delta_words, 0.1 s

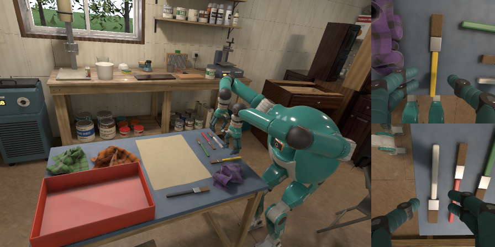R 272 604 1135, 0 100 0, -90 0 -44, 44, tips 0 -30 146, 12 31 147, -12 31 147. L 311 607 924, 1 100 0, -36 0 93, 44, tips 0 31 146, 12 -30 147, -12 -30 147. Base. Camera 689, 5 46 89, 99 -11 0

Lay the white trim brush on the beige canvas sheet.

R left 3 down 5 cw 4 close 7t500504499i500497499m500497499 L left 5 down 7 away 2 tipaway 0 close 9t500494499i500504499m500504499
